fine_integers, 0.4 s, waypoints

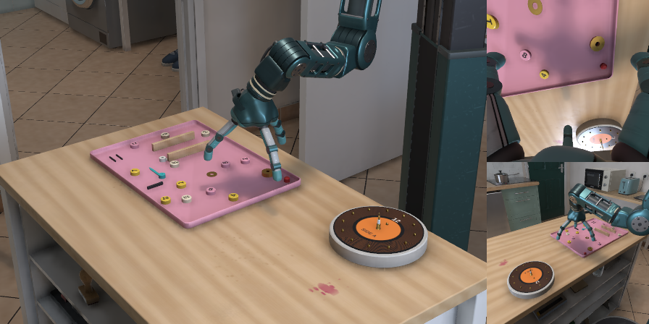R 396 214 81, 0 1 -100, -96 27 1, 148, tips 0 -102 141, 89 51 141, -88 51 141. Base. Camera 684 1746 860, -15 -88 -45, -98 18 -2
39636,21437,8124,-18987,24973,212,14780,0,-10228,14082,8883,5129,14074,-8822,5093,14071,0,0,0

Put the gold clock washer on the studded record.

47034,12422,6752,-11911,29089,-3,14780,0,-10220,14087,8836,5055,14067,-8850,5152,14033,-3,0,1
